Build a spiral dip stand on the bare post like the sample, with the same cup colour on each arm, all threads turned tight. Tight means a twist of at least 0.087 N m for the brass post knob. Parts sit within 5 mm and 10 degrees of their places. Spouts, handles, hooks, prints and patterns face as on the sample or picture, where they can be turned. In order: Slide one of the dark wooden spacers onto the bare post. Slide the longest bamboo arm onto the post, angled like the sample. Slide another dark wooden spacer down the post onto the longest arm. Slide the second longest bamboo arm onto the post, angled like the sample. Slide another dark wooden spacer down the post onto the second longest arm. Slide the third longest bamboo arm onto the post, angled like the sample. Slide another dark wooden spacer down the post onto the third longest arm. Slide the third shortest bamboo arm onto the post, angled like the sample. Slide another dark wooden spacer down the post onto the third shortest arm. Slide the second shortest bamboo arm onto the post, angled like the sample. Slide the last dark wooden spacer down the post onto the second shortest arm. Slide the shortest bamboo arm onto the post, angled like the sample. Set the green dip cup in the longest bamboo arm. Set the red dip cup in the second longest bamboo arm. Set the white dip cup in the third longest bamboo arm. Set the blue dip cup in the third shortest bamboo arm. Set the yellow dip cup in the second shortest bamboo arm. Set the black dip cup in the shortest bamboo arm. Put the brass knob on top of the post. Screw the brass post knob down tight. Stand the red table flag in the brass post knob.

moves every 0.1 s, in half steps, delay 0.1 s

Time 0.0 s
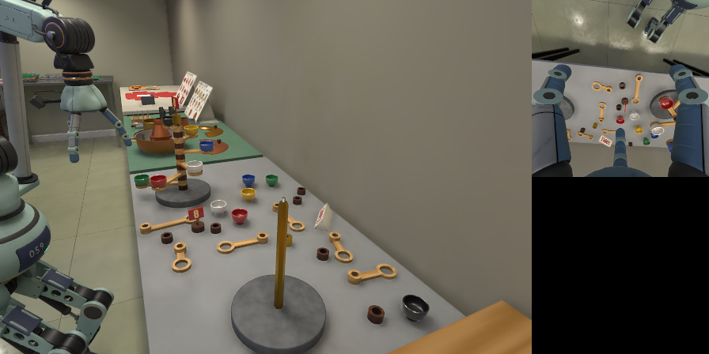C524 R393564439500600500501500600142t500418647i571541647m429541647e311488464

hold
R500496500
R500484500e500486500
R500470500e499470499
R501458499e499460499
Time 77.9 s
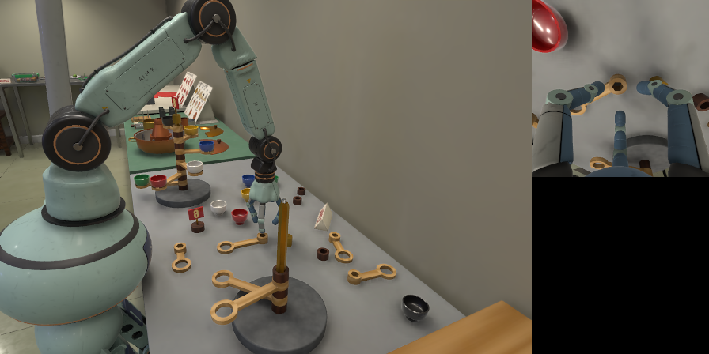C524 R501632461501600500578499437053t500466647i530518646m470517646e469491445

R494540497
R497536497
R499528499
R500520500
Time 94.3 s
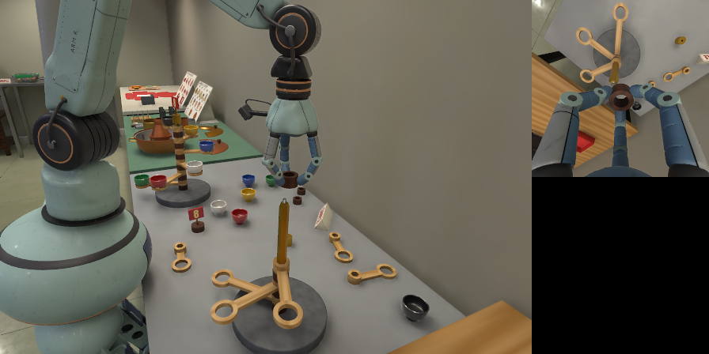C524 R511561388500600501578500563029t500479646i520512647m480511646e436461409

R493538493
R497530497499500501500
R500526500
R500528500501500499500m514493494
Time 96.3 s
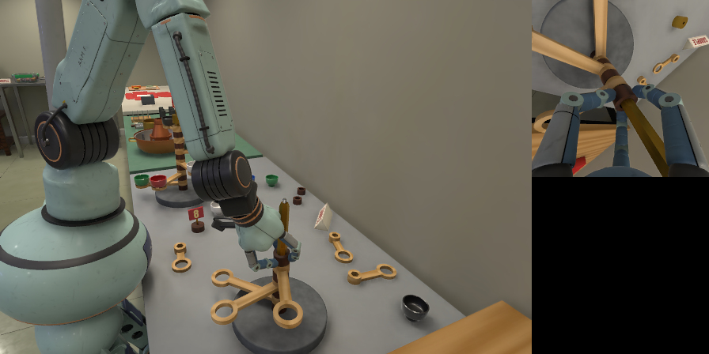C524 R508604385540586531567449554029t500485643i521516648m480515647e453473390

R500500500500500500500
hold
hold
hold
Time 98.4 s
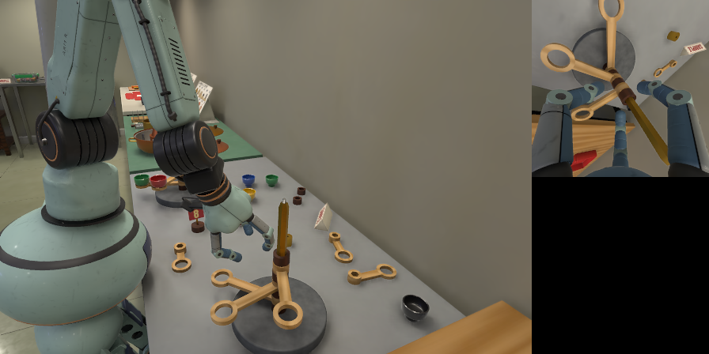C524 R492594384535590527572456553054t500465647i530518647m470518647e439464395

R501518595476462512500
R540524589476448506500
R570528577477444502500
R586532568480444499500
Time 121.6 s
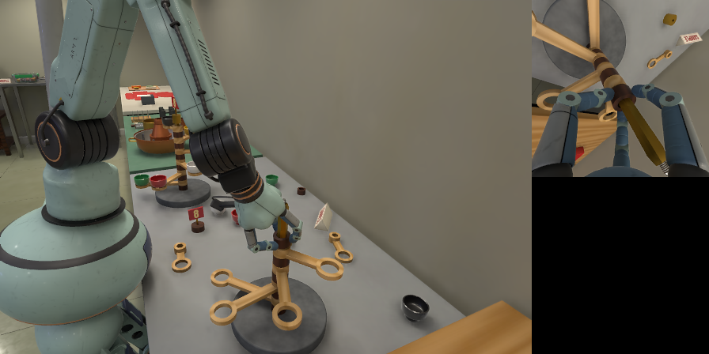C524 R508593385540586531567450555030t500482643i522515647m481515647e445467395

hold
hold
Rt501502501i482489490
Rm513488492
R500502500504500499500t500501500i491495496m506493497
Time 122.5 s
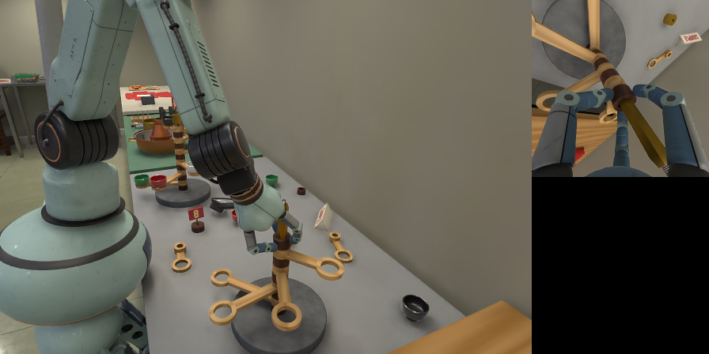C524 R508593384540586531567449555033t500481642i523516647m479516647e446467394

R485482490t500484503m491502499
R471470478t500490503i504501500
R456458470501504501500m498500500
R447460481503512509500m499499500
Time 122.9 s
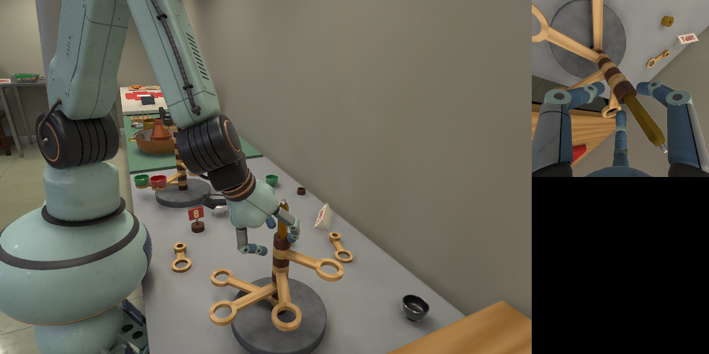C524 R504589381541586532567448554053t500466646i529518647m470518646e442465395

R443474504504524516500m500499500
R451494530504530521500
R460510554505530523500
R474522574502528523500
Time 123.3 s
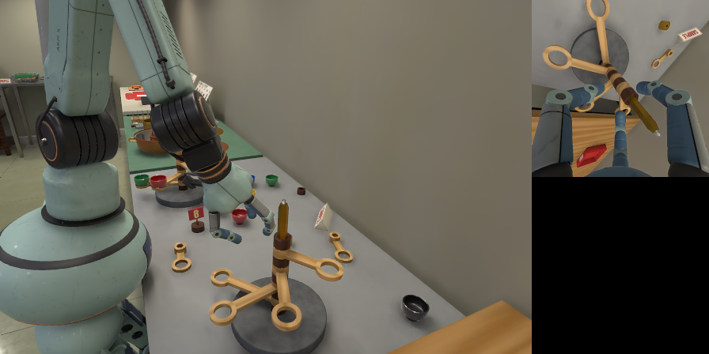C524 R493585384536589527581456539053t500466646i530518647m470518646e432460401

R487530589499524523500
R508534596494512520500
R531538597490496515500
R552542591487482509500
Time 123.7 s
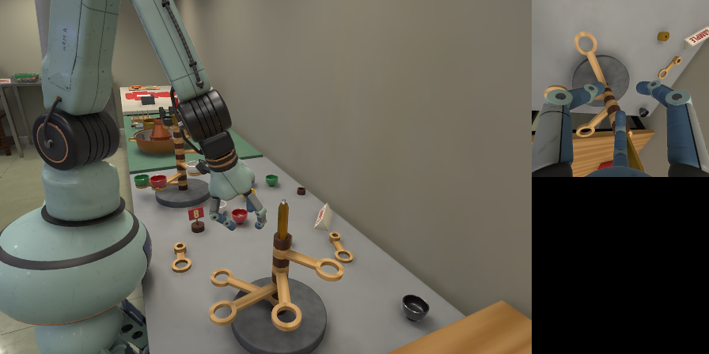C524 R491591402525595520591470529053t500466646i530518647m470518646e431460408

R565542581489474505500
R574540576491472505500
R577538573491472505500
R581538572493476504500
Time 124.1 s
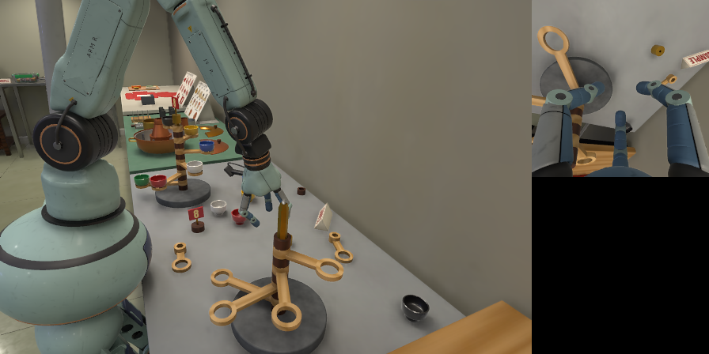C524 R505600419517597515585478548053t500466646i530518647m470518646e446466413

R581538569494480503500
R581538566494486503500
R584538566496490504500
R584536566494496505500
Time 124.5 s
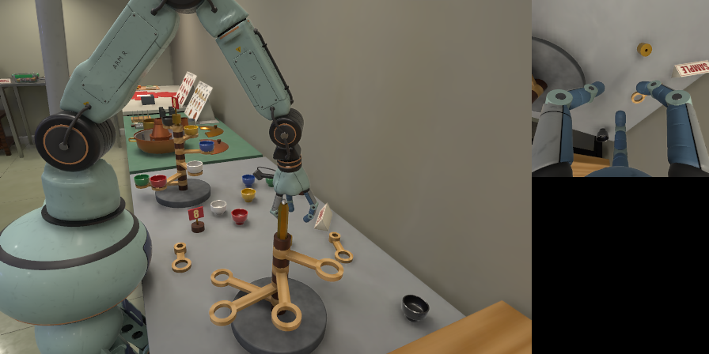C524 R523609434512599512578484560053t500466646i530518647m470518646e461476421

R584536566494502505500
R584536566496508507500
R583536565496512507500
R583540562494518505500
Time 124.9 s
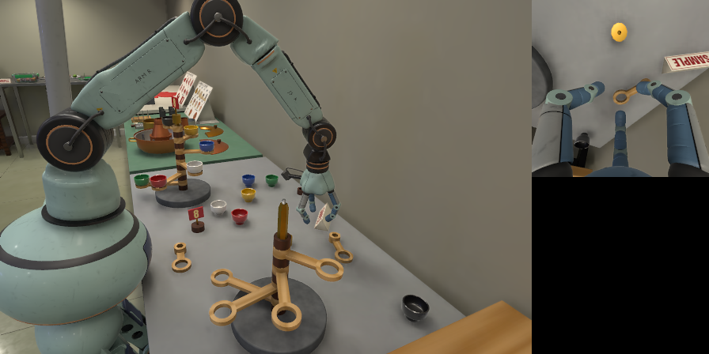C524 R541616449506600507581491558053t500466646i530518647m470518646e475491429

R580544562494524505500
R570546555494524505500
R555546541496520504500
R535542525497512503500
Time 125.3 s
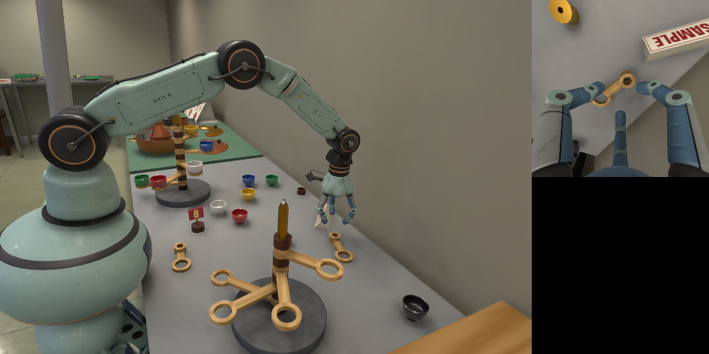C524 R557626461501600501589498545053t500466646i530518647m470518646e486513438

R515532510499506501500
R504518502
hold
hold
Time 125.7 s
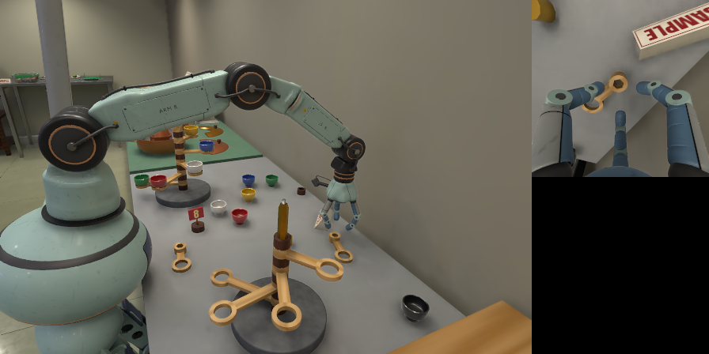C524 R560632463500600500591500541053t500466646i530518647m470518646e489525440

hold
hold
R499512499
R497526497
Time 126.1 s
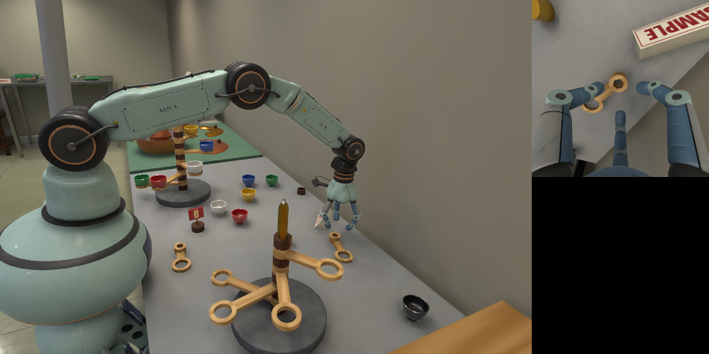C524 R560632463500600500591500541053t500466646i530518647m470518646e489525440

R496538496
R496540496
R499536499
R500528500
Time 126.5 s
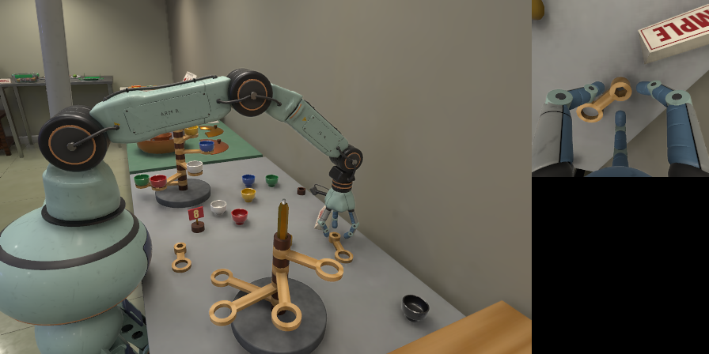C524 R559640462500600500591500541053t500466646i530518647m470518646e490529440

R500520500
R500514500
hold
hold
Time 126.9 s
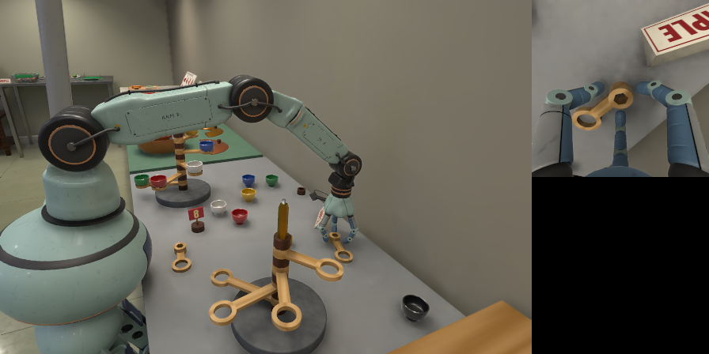C524 R559644462500600500591500541053t500466646i530518647m470518646e491532440

R500500500
hold
Rt500506500i494496500m505497500
Rt500512500i489493500m510494500
Rt500512500i489493499m510494500
R500500500500502500500t500507500i495497499m510494500
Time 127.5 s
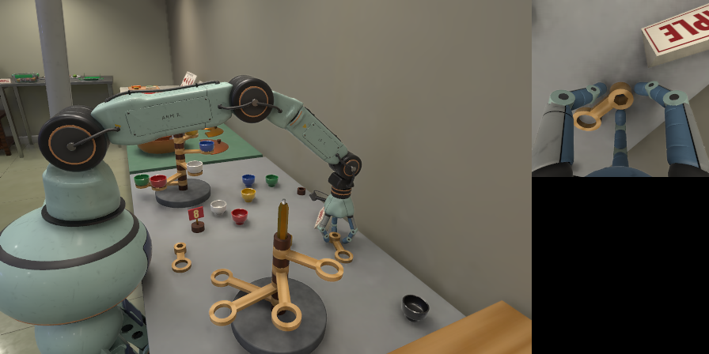C524 R559644462500600500591500541042t500471647i525515647m474515647e491533440

Rt500499500i498499500m504497500
Rt500502499i498498499m501499499
R500498500500498500500t500507498i492495497m505497497
R500484500t500512496i486492494m511494495
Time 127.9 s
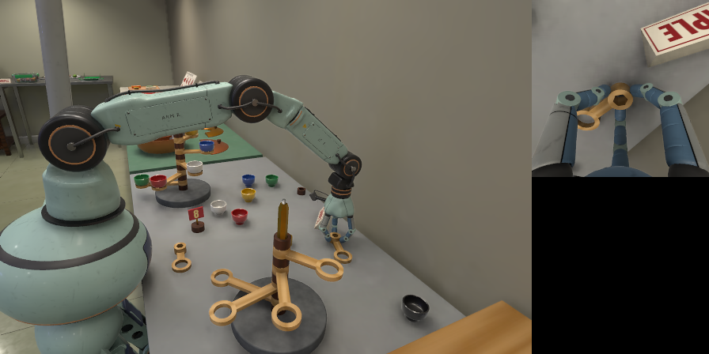C524 R559644462500600500591500540032t500476647i521512647m480511647e491533440

R499462496500496500500t500513495i484490492m515492493
R491434484500484500500
R481412468500470500500
R473406454500456500500
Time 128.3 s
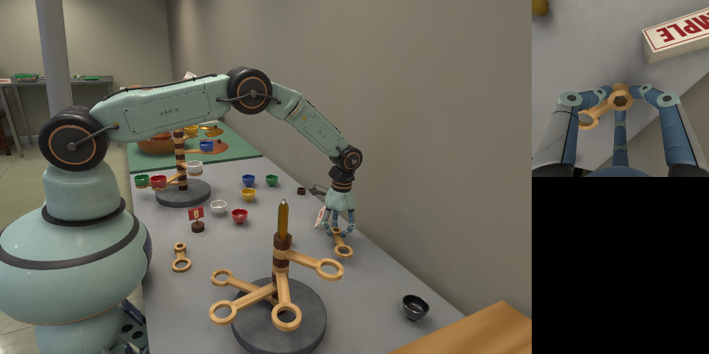C524 R559636461501600500589499546028t500478646i519512646m481511646e489525439

R466410444499448501500
R461414438499442501500
R458416435499438501500
R458418432499438501500
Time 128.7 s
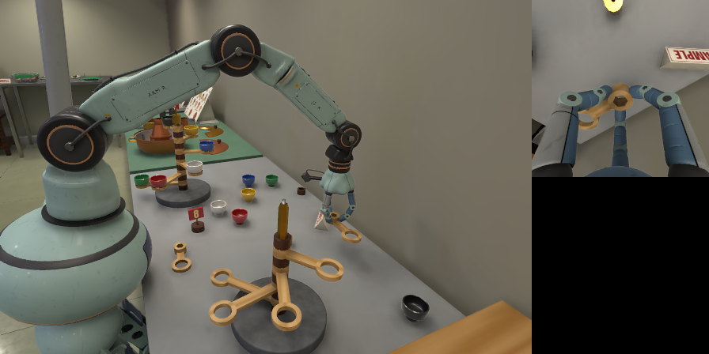C524 R552616450501600500566499575028t500478646i519512646m481511646e482504433

R458418432499438501500
R457418431499440501500
R457420431499440501500
R457422431499440501500
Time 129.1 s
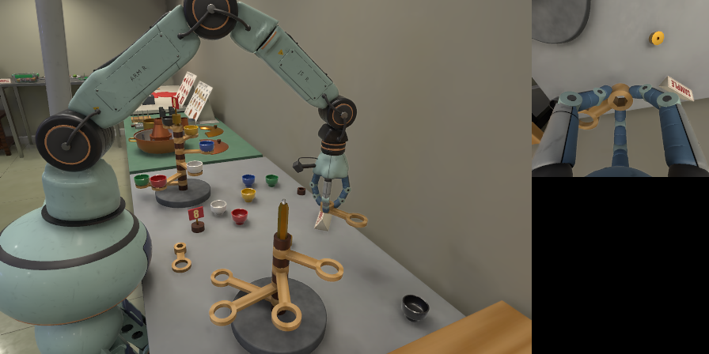C524 R542599435501600500526500596028t500478646i519512646m481511646e472486424

R457422431499440501500
R454420428499440501500
R454424428499444501500i487489493
R454426428499446501500
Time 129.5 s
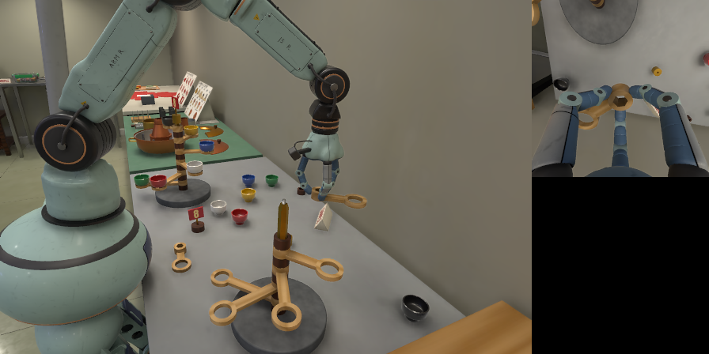C524 R533582420501600500482500598028t500478646i519512646m481511646e459474417

R453426426499444501500
R451432425499446501500
R450440423500450500500
R454454431499460501500
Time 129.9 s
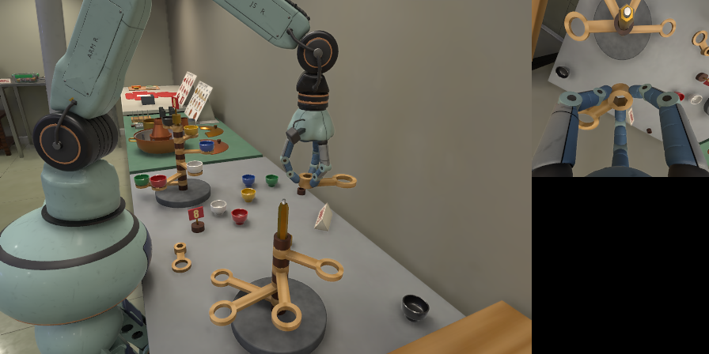C524 R522566404501600500444500583028t500478647i519511646m481511646e445465412

R460468439499470501500
R473484457499480501500
R484492474499488501500
R492498488
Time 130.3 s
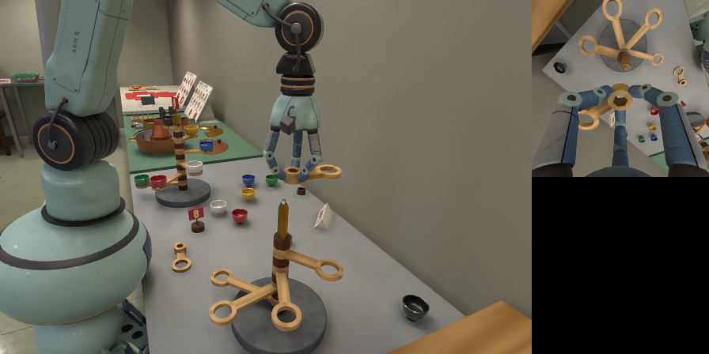C524 R514559391500600500426500568028t500478647i519511646m481511646e437462410

hold
hold
hold
hold
R495508489499496499500
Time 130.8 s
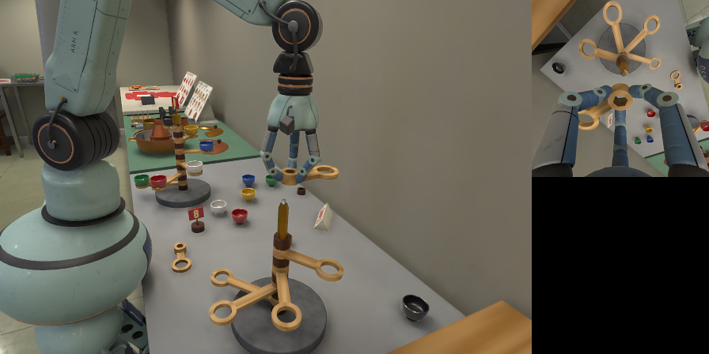C524 R513559390500600500425500566028t500478647i519511646m481511646e436461410

R489516480500492497500
R487528474500492497500
R487536477500492497500
R492536486
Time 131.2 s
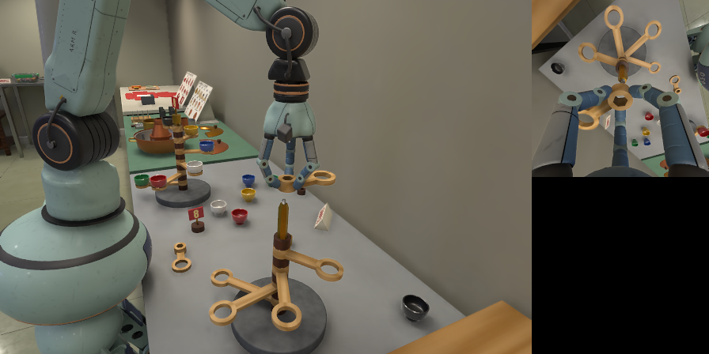C524 R511562386501600500422501563028t500478647i519511646m481511646e436461409

R497530497
R500526500
R500526500
R500538500
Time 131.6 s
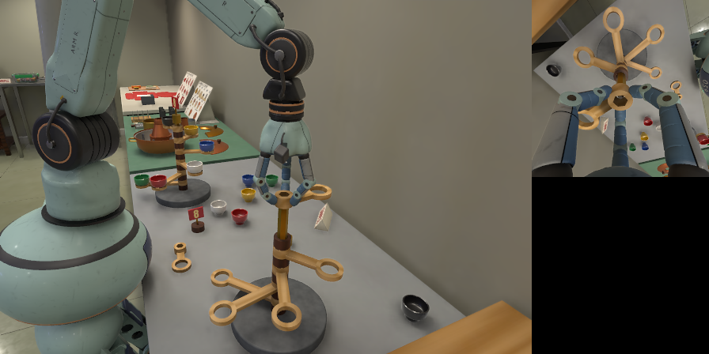C524 R510569384502600500421501561028t500478647i519511646m481511646e438462408

R501552499
R502560496
R500562497
R500548497
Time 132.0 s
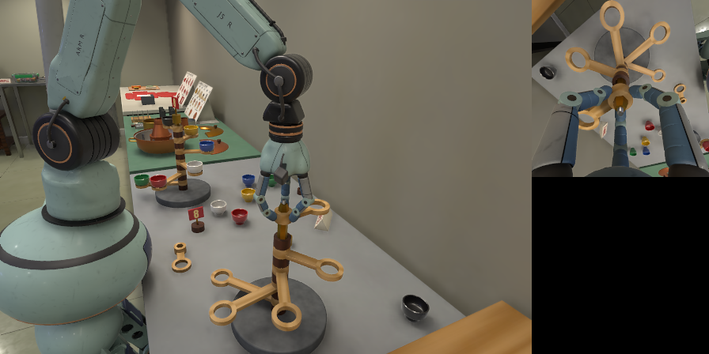C524 R510579385502600500421501561028t500478646i519511646m481511646e443464406

R500530497
R499514499
hold
hold
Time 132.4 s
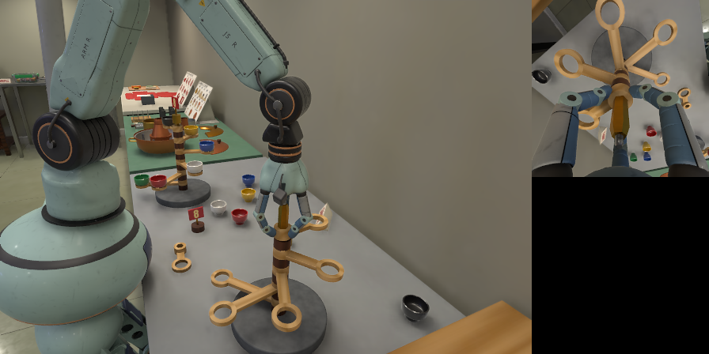C524 R510586384502600500421501561028t500478646i519511646m481511646e447467405

hold
Rt500506498i493495497m507496497
Rt500501500i499500500m501500500
Rt500498500i502501500m498501500
R500498500t500496500i504502500m497502500
R500486500t500490499i509505499m491505499
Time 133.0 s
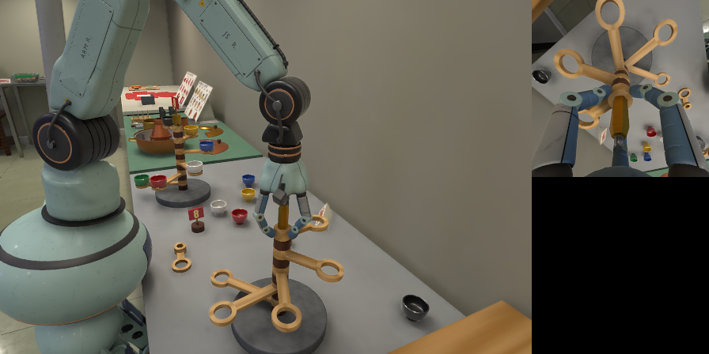C524 R510586384502600500421502561031t500477647i520512647m480512647e447466405

R500468500t500489500i509505500m490505500
R500452500t500492500m493504500
R500440500t500497500
R500436500
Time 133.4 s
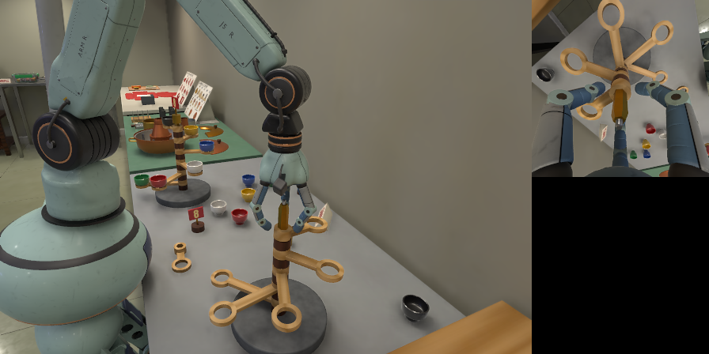C524 R510580384502600500421502561051t500466647i529517647m471517646e444465406

R500436503
R504438519500504500500
R506448538500506497500
R518474560502504496500
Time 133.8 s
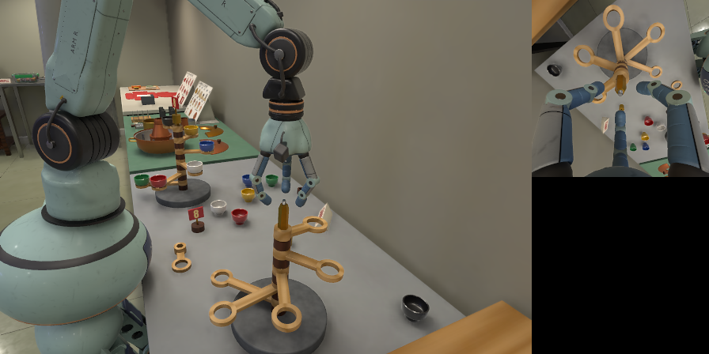C524 R510567386502600500421502562053t500465647i530518647m470517646e437462408

R529504575503500494500
R540532578502492493500
R547548577502486493500
R550558574502482493500
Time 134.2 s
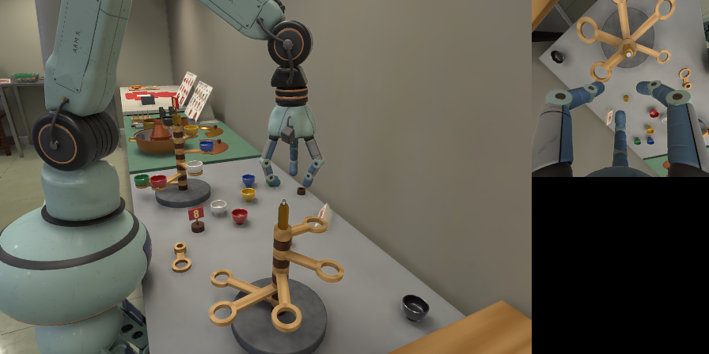C524 R516566400506600500421505561053t500465647i530518647m470517646e437462412

R550562571502480493500
R550562571500480494500
R550564571500480494500
R550564568499480493500
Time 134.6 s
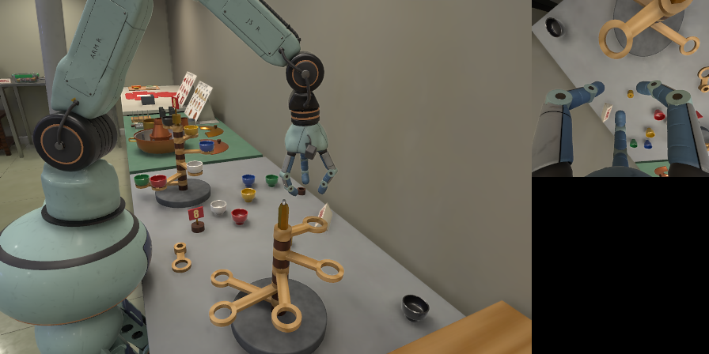C524 R527578416510599502414508550053t500465647i530518647m470517646e449467416

R546562564499482496500
R541554555499484496500
R533542543499488496500
R522530532500492497500
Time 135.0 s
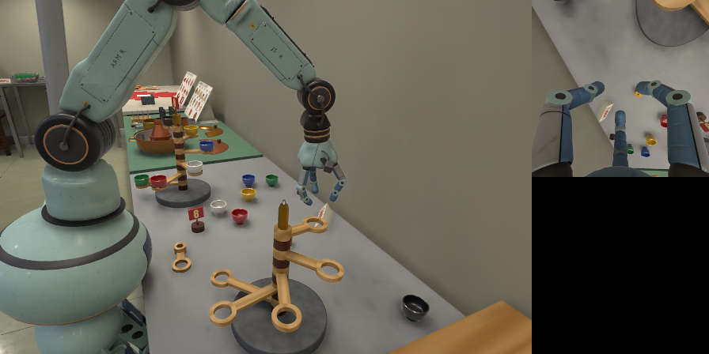C524 R537591430513599502408511537053t500465647i530518647m470517646e461476421

R512518519501494499500
R507508507
R501502501
hold
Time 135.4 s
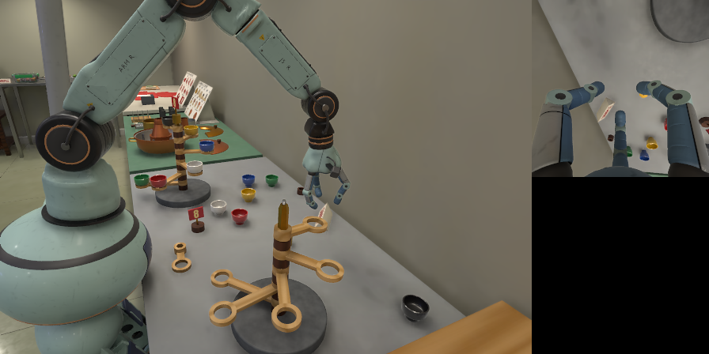C524 R540596435513599502406512533053t500465647i530518647m470517646e465480423

hold
hold
B500502500
B500506500
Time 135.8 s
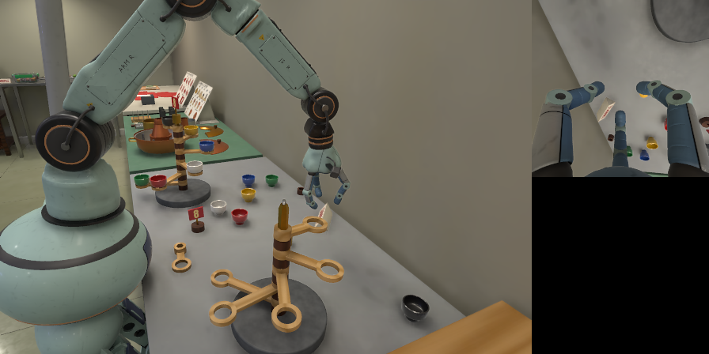C524 R540596435514599503406512533053t500465647i530518647m470517646e465479423

B500511500
B500516500
B501520501
B501523501
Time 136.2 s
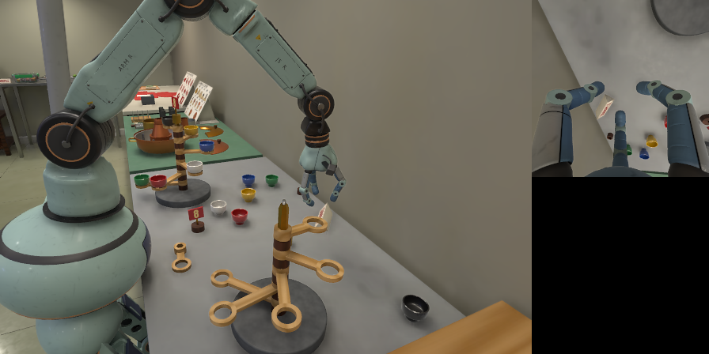C524 R538596439514599503406512533053t500465647i530518647m470517646e463479427

B500526500
B500529500
B500533501
B501535501
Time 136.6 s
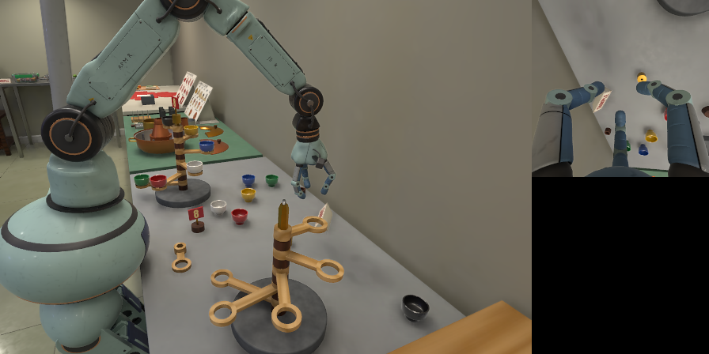C524 R533596450514599503406512533053t500465647i530518647m470517646e459479437

B501536501
B501537501
B500538501
B500538500
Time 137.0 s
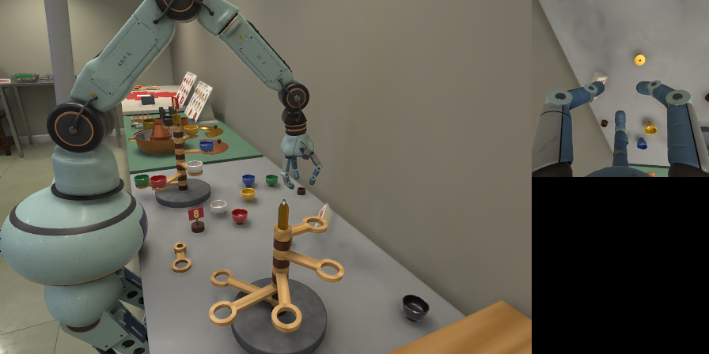C524 R527596465514599503406512533053t500465647i530518647m470517646e452479452

B501538500
B501536501
B501534501
B500533501
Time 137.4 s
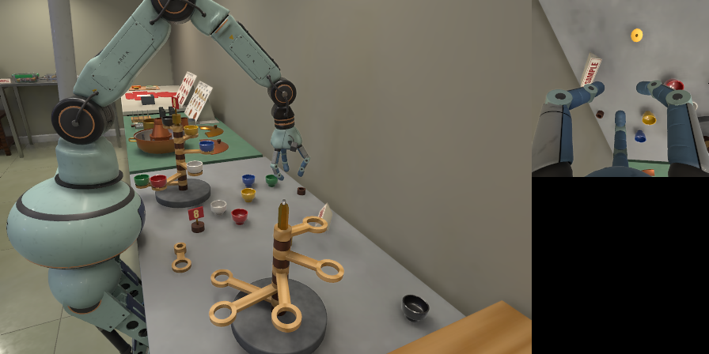C524 R520596481514599503406512533053t500465647i530518647m470517646e446479467

B500531500
B500528500
B501525500
B501521501
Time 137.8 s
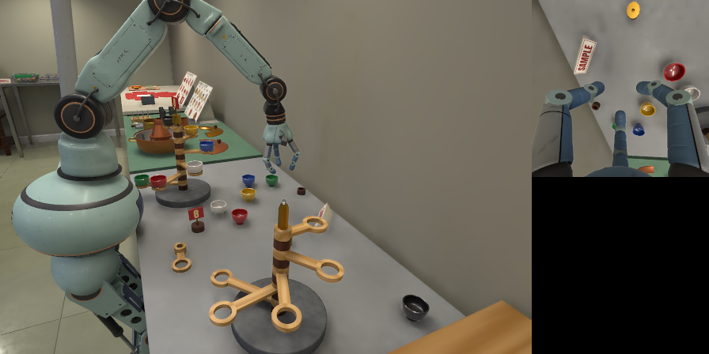C524 R514596493514599503406512532053t500465647i530518647m470517646e440479479

B500516501
B500512500
B500508500
hold
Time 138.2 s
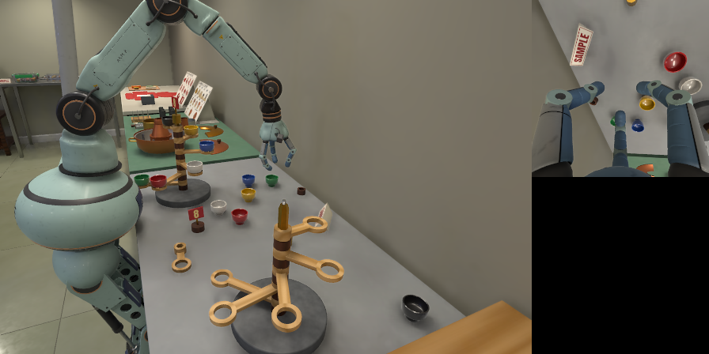C524 R512596499514599503406512532053t500465647i530518647m470517646e437479486

hold
hold
hold
hold
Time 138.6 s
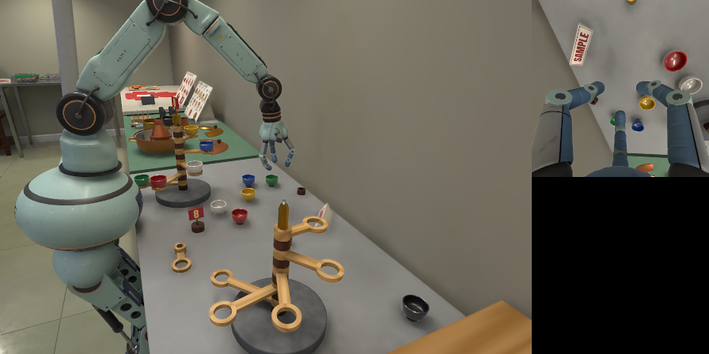C524 R512596499514599503406512532053t500465647i530518647m470517646e437479487

R507506513500498500500
R518514527500496500500
R531528551500492500500
R542538568500488500500
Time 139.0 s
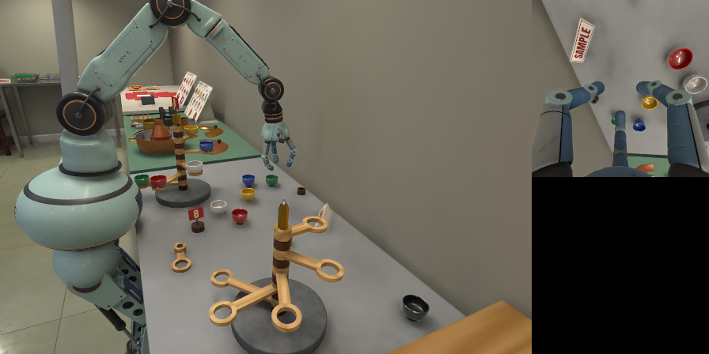C524 R514597502514599503406512531053t500465647i530518647m470517646e438481488

R548544578500486500500
R550544582500488500500
R550546585500488500500
R550546585501490499500
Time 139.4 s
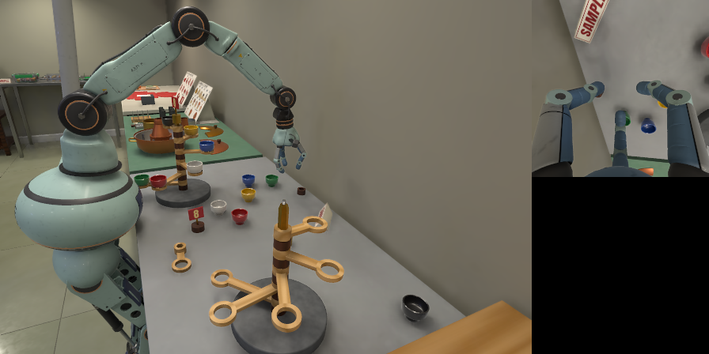C524 R525607520512599504403511521053t500465647i530518647m470517646e448494496

R550548582501490499500
R550550582501490499500
R547552579501492499500
R543554572500494497500
